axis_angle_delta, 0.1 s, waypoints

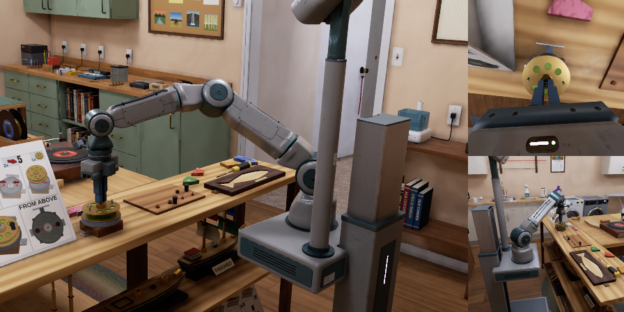R 448 510 101, 1 0 -100, 31 -95 0, 8. Base. Camera -832 1265 658, 67 -68 -28, -70 -71 4

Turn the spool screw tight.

position: 0.0 0.0 -0.1; rotation: 0.00 0.01 -1.00 47.5; gripper: 0.7
base: 0.0 0.0 0.0
